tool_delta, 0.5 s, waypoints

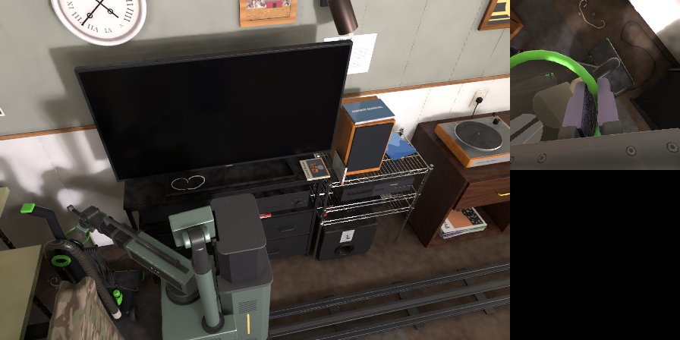R -832 1468 1052, -49 85 17, 33 0 94, 10. Base. Camera 2133, 0 71 70, 100 0 0

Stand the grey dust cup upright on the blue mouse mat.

R520500468501498500490 B500500500
